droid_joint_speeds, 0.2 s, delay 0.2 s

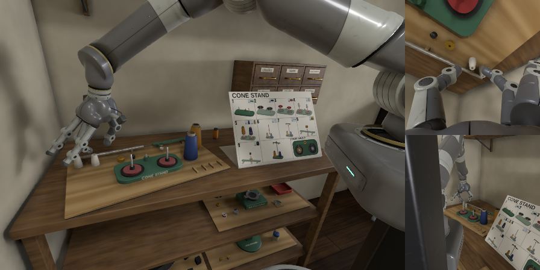R joints 5 57 7 64 -26 51 -86, 834 -22 878, 26 -5 -97, 19 98 0, 45, tips 0 -37 176, 30 120 161, 0 32 178, -30 124 158. Torso joints 755. Base. Camera 347 447 1170, 24 -89 -38, -96 -28 5

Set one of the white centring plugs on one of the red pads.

[0.00, 0.04, 0.00, -0.03, 0.01, -0.04, 0.02, 0.77, 0.000, 0.013, -0.002, 0.000, -0.015, 0.011, 0.000, -0.030, -0.007, 0.000, -0.018, 0.013, 0.000, 0.000, 0.000, 0.00]
